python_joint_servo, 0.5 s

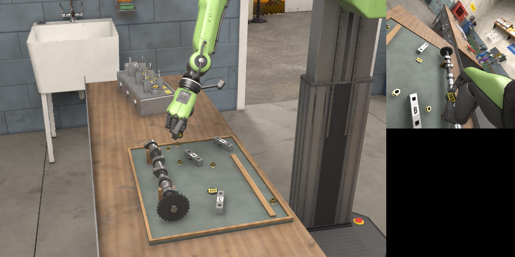R joints -59 90 72 -9 106, 298 -708 967, -10 -22 -97, 88 -48 2, 13, tips 17 27 107, 17 65 109, 6 44 65, -11 42 58. Torso joints 864. Base. Camera 1485 -876 1562, -89 16 -43, 18 98 -1
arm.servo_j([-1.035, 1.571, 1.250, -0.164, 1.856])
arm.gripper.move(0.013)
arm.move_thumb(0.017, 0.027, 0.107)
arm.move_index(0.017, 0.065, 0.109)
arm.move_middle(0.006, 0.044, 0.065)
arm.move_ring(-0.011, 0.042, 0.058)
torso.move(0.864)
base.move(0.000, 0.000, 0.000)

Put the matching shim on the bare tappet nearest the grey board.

arm.servo_j([-1.034, 1.646, 0.928, 0.141, 1.691])
arm.gripper.move(0.000)
arm.move_thumb(0.017, 0.033, 0.104)
arm.move_index(0.019, 0.057, 0.105)
arm.move_middle(0.006, 0.045, 0.063)
arm.move_ring(-0.010, 0.042, 0.057)
torso.move(0.863)
